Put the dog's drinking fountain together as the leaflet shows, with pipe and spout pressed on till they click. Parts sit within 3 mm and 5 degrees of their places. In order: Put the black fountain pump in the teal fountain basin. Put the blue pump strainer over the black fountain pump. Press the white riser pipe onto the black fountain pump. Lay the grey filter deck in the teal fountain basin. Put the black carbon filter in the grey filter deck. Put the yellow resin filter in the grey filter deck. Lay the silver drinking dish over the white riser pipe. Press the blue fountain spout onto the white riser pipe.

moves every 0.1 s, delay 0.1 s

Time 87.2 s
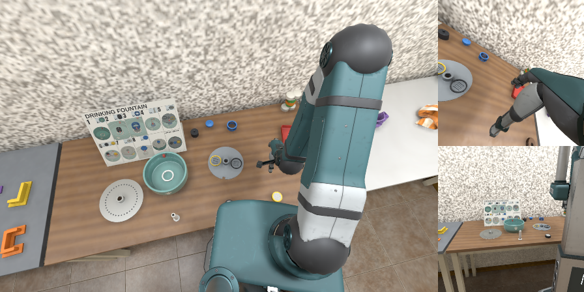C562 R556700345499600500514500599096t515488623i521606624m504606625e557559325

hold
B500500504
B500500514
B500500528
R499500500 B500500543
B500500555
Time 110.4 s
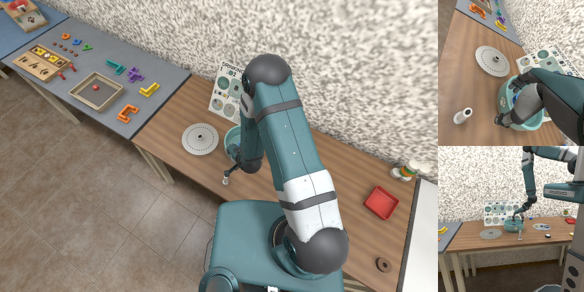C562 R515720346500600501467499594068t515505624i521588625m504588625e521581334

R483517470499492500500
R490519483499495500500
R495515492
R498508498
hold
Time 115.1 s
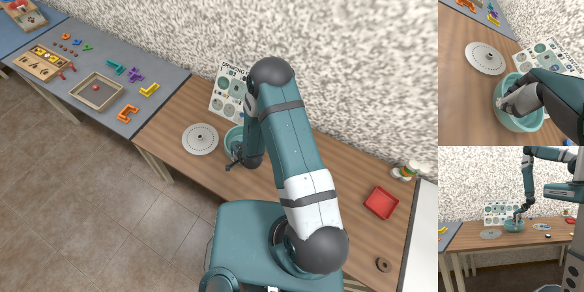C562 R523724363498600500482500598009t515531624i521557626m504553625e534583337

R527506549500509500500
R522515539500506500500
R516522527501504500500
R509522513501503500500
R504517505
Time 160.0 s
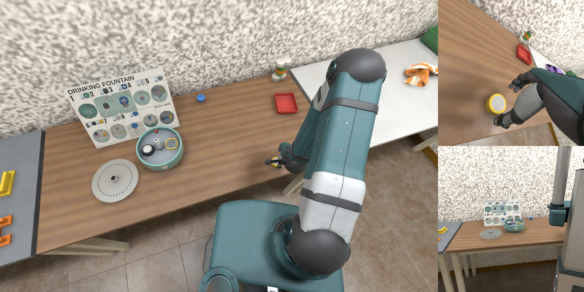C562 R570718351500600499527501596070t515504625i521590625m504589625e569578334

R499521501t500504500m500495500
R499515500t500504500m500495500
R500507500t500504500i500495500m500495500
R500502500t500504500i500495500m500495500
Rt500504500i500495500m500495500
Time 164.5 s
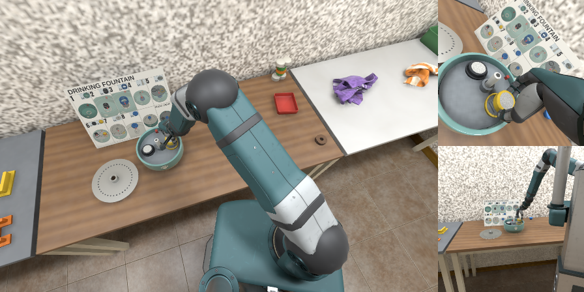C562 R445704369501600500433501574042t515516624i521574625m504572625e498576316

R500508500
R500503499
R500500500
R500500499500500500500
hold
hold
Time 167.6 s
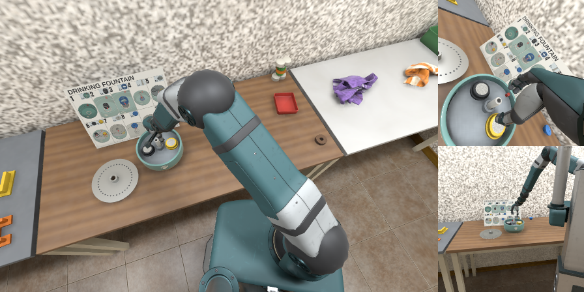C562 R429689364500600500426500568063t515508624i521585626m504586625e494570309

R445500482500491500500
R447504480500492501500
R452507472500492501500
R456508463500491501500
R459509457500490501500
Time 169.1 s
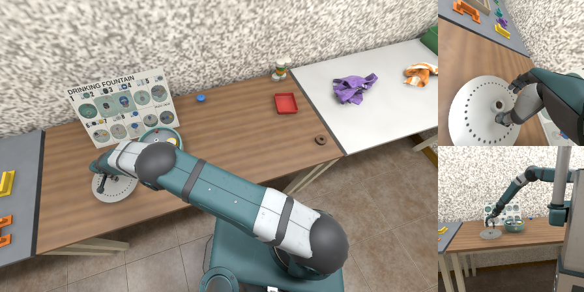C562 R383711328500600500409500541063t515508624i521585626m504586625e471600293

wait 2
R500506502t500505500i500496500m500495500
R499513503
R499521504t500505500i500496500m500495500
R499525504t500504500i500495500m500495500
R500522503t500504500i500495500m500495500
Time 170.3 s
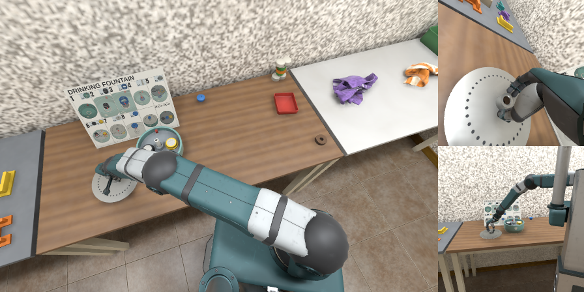C562 R382723330500600500409500541039t515518625i521572626m504573625e471612294

Rt500504500i500494500m500495500
Rt500505500i500494500m500495500
Rt500505500i500499500m500495500
Rt500500499m500495500
Rm500495500
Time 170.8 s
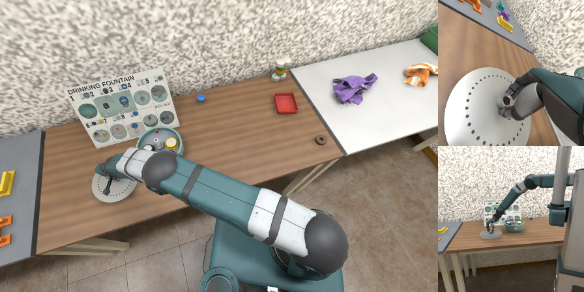C562 R382723330500600500409500541029t515523625i521568626m504565625e471612294

Rt500502500i500497499m501500500
Rt500509499i500493498m500500499
Rt501516497i500490497m500498498
Rt501517496i500489497m500496498
R500500500t501513497i499491498m500497499
R500498500i499491498
R500490500
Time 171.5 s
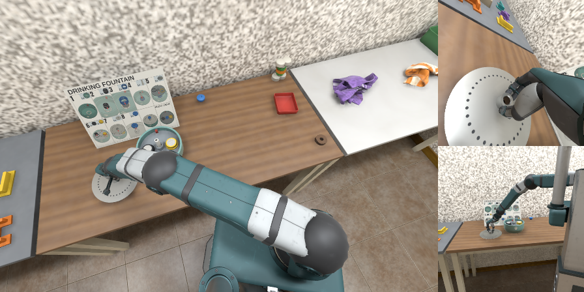C562 R383723330500600500409500541026t515524624i521567626m504564625e471612294

R500479500
R502464501t501513497i500490497
R506453503500501500500t501515497i500488497m501496499
R510446507500502500500t502517496
R515447511500503500500i499487497m500495499
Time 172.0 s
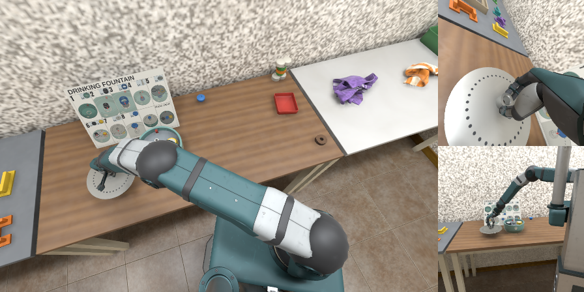C562 R385705331500600500409500542026t515524624i522567626m504564625e473594294

R522451515500504500500i499487496m500495498
R529457520500505499500
R536465525500506499500
R541473528500508499500
R544480530499509500500
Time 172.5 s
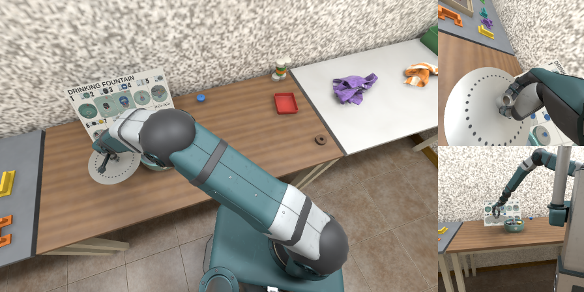C562 R400685342499600500414499551026t515524624i522566626m504563625e483573297

R545485532500509500500
R546489533500509500500
R546491532500509499500
R546495531500509499500
R543500530500509500500
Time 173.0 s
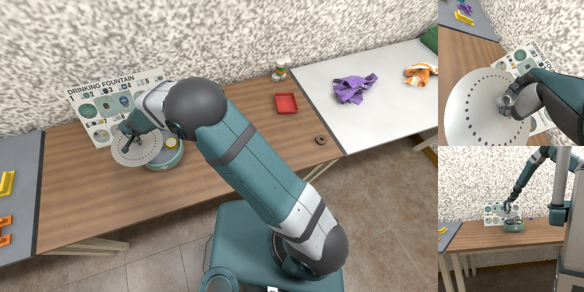C562 R422680357499600500423500564026t515524624i522566626m504563625e495563303

R533510524500507500500
R522518517500505499500
R512520509
R505515503500501500500
R502507501t503518495
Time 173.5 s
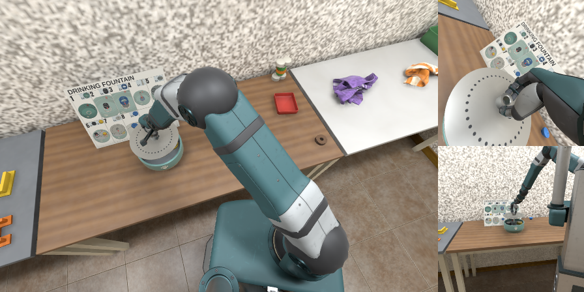C562 R432687365500600500428500570026t515524624i522566626m504563625e497566308

R502502500
hold
hold
R500499500
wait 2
R501503499
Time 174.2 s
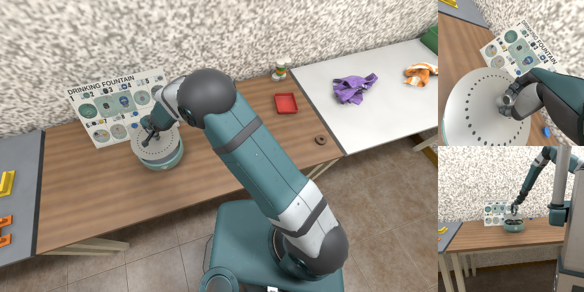C562 R433688365499600500428500570025t515524624i522567626m504563625e497567309

R501507498
R501512498501500501500
R500515499
R501518500500500500500
R500519500
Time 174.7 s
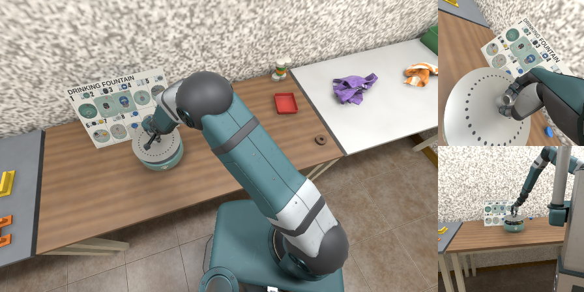C562 R433694364499600501428499570025t516524624i522567626m504563625e495571311

R500518500
R500516499
R501512499
R501508500
R501504500
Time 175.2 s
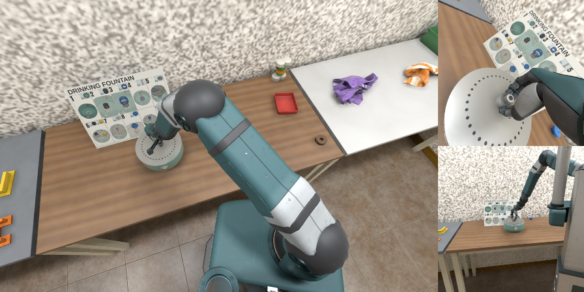C562 R433702364499600500428499570025t516524624i522567626m504563625e493577312

R500501500
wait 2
Rt503516496i499488497m500496499
Rt501507499i499495499m500498500
Rt500499500i500501500m500501500
R500498500t500497500i500502500m500503500
R500490500t500496500i500504500m500505500
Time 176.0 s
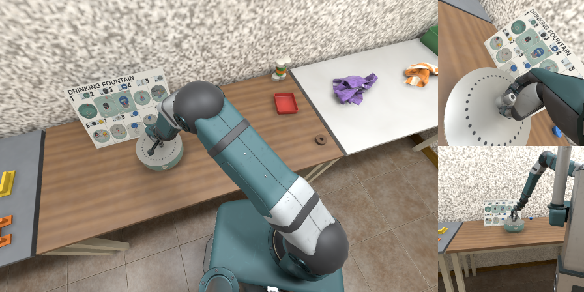C562 R433703364499600500428499570029t515522624i522568626m504565625e493577313

R501480500t500488500i500513500m500516500
R503468502t500483500i500518499m500520500
R505462505500501499500t500488500i500514499
R510468511500502499500
R515479515500503499500m500503500
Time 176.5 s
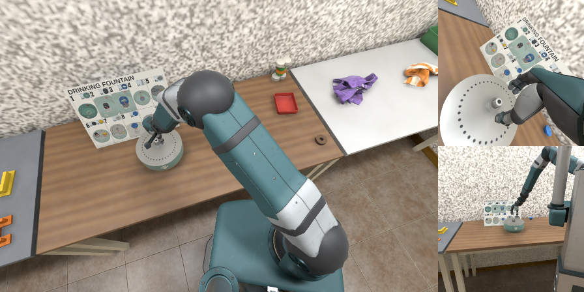C562 R435688367499600501429499571064t515507625i522586625m504585625e498567310

R515490515500503499500
R512495512499503500500
R507498507500502500500
hold
hold
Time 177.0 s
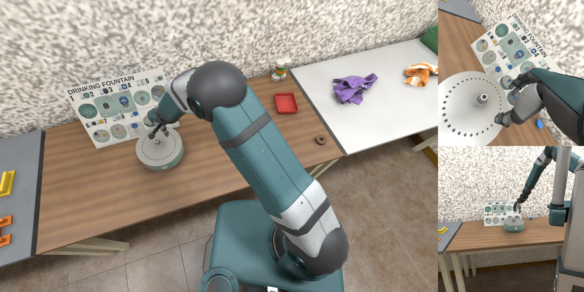C562 R440685371500600500432500573065t515507624i522587625m504586625e501565311

R500500500
B501500499
B509500491
B524500477
R502501503 B541499461
B552498450
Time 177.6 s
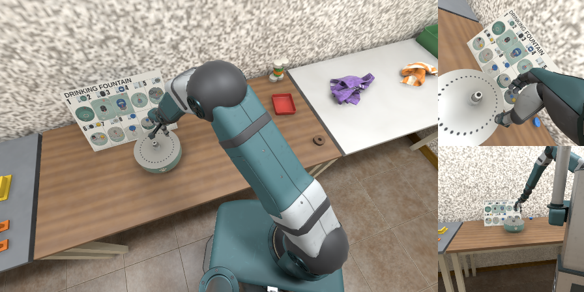C562 R440685372500600501432499573065t515507624i522587625m504586625e503565316

B554497448
R500499499 B549498454
R500498497500500500500 B536499467
B520499482
R499499498
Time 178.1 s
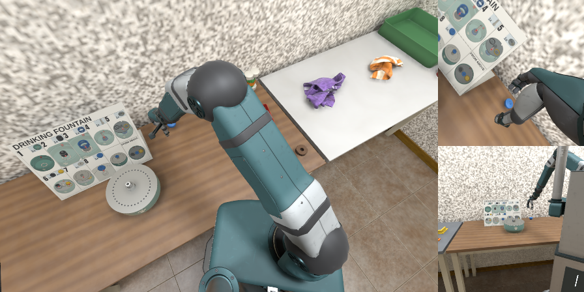C562 R440685371500600500432500573065t515507624i522587625m504586625e501565311

R499498497
R500499498
hold
hold
hold
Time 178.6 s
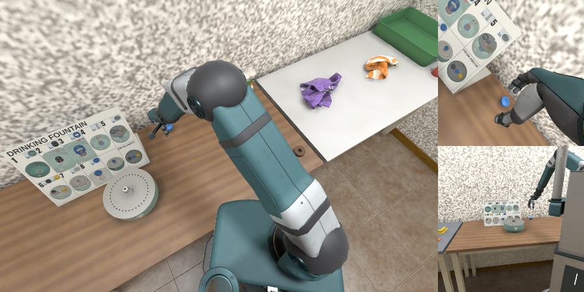C562 R440685371500600500432500573065t515507624i522587625m504586625e501565311

hold
hold
hold
R499503507500501500500
R498507516
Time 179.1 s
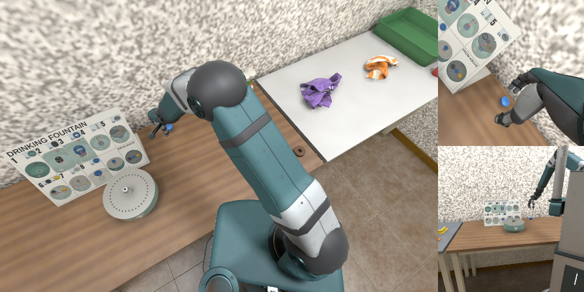C562 R440685372500600500432500573065t515507624i522587625m504586625e501566311

R496512528500503500500
R495516536500503500500
R494520541500504500500
R494524542500504500500
R495530538500503501500
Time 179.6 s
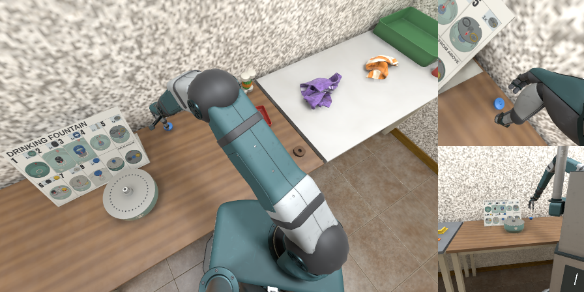C562 R437693388501600500436501577065t515507625i522587625m504586625e498581320

R496536531501503501500
R498537520
R499533511
R500524505
R500515502
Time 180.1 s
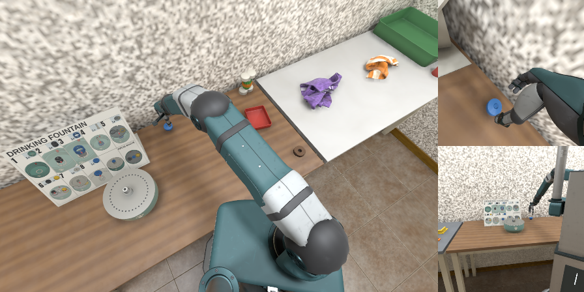C562 R435710399500600500439500579065t515507625i522587625m504586625e497601326

hold
R501502499500500500500
hold
hold
hold
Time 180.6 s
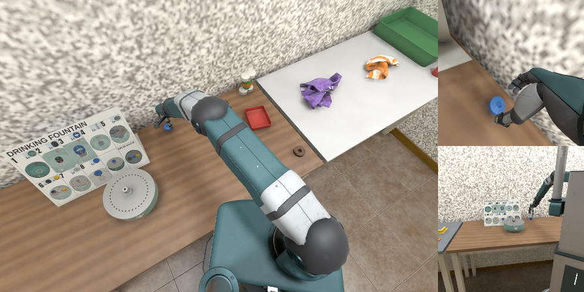C562 R435713400500600500439500579065t515507625i522587625m504586625e497602326

R500507501
R501514501
R501522501
R501525501
R501523500
R501516500
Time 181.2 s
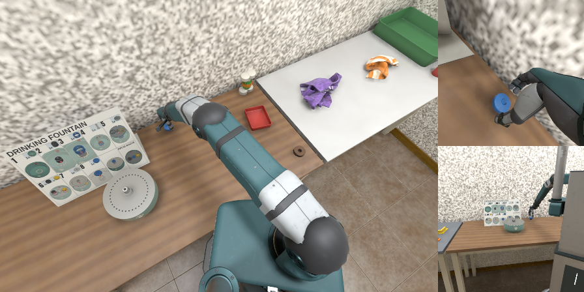C562 R436722400500600500439500579065t515507625i522587625m504586625e497612327

R500508500
hold
hold
hold
R500499500t500505500i500494500m500495500
hold
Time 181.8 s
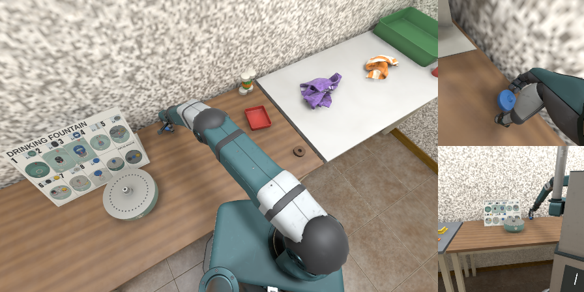C562 R436725400500600500439500579063t515507625i522586625m504586625e497614327

R500499499500501500500i500494500m500495500
Rt500504500i500495500m500495500
Rt500504500i500495500m500495500
R500500500500500500500t500504500i500495500m500495500
Rt500504500i500495500m500495500
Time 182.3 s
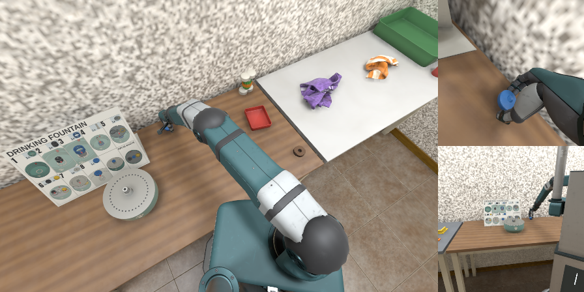C562 R436725400500600500439500580048t516514625i522577625m504577625e497614327

Rt500504500i500496500m500495500
Rt500504500i500496500m500495500
Rt499500500i500501500m500495500
Rm500495500
Rt500508499i499496499m500498499
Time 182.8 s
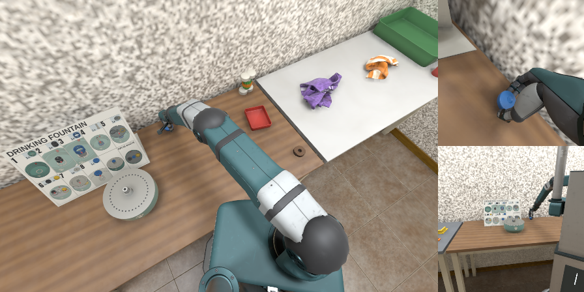C562 R436725400500600500439500580042t515515625i522574625m504571626e497614327

Rt502523495i499486497m500495498
Rt503536490i499479495m500491497
Rt503531491i499481495
Rt503532490i499479494m501488496
R501498500t503532490i499478494
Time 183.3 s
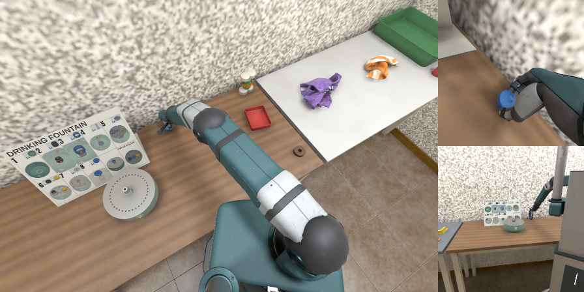C562 R436725400500600500439500580037t515520624i521573625m503571625e497614327

R501490500i500477494
R500479499t503533490m501487496
R498466493500499500500t503534489i499477493
R495456486500498500500i498476493
R492454475500497500500t503536488m500487495
